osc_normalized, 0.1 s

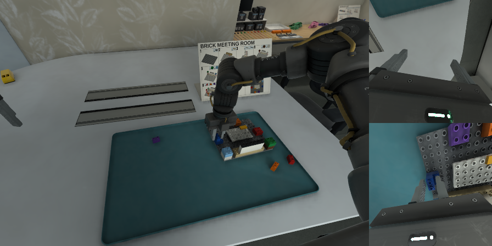R 548 -270 47, 0 0 -100, 1 -100 0, 26. L 451 320 307, 0 0 -100, -90 43 0, 110. Base. Camera 130 -21 581, 69 -18 -70, -25 -97 0

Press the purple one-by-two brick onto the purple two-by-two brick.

[0.000, 0.003, 0.056, 0.000, 0.000, 0.000, 0.52, 0.000, 0.000, 0.000, 0.000, 0.000, 0.000, -1.00, 0.000, 0.000, 0.000]
